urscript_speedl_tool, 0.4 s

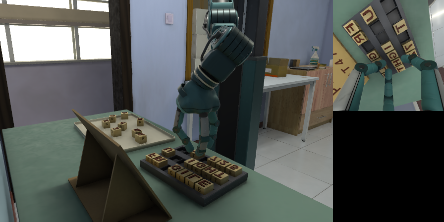R 74 241 550, 2 100 0, 95 -2 -33, 32, tips 0 -15 153, 36 21 152, -14 8 152. Base. Camera 332, 0 27 96, 100 -1 0

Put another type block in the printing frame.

speedl(in_tool([0.000, 0.002, -0.092, 0.00, 0.00, 0.00]), a=5)
rq_move(200)
set_thumb([0.000, 0.000, 0.000])
set_index([0.000, 0.000, 0.000])
set_middle([0.000, 0.000, 0.000])
set_base([0.000, 0.000, 0.000])
